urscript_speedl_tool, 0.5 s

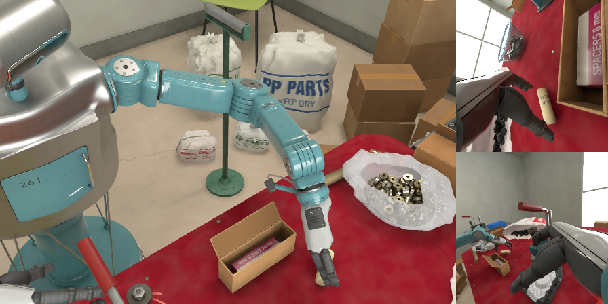R -225 576 348, 55 55 63, 82 -21 -53, 96, tips 15 -12 123, 21 106 124, 4 106 125. L 215 779 535, 38 92 2, 1 -3 100, 96, tips 15 12 123, 21 -102 125, 4 -107 125. Camera 827, 1 67 74, 100 -1 0

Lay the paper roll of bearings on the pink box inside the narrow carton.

speedl(in_tool([0.000, 0.000, 0.000, 0.00, 0.00, 0.00]), a=5) # right
rq_move(0) # right
set_thumb([0.000, 0.000, 0.000]) # right
set_index([0.000, 0.000, 0.000]) # right
set_middle([0.000, 0.000, 0.000]) # right
speedl(in_tool([0.012, 0.002, 0.031, 0.27, 0.05, 0.55]), a=5) # left
rq_move(0) # left
set_thumb([0.000, 0.000, 0.000]) # left
set_index([0.000, 0.000, 0.000]) # left
set_middle([0.000, 0.000, 0.000]) # left
